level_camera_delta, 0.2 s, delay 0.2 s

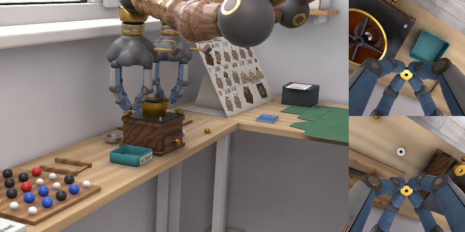R -5 339 1680, 0 100 -8, -69 -5 -72, 15, tips 0 -18 179, 17 -1 178, -1 17 178, -18 0 179. L -100 319 1485, 0 100 7, 72 5 -69, 16, tips 0 17 179, 18 1 179, 0 -18 179, -18 0 179. Camera 461, 1 23 97, 100 -4 0

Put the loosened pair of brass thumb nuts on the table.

R553551540502522499485t500517490i478501486m502478487r524497485 L431560494499522500485t500484491i476500486m499523486r523499485
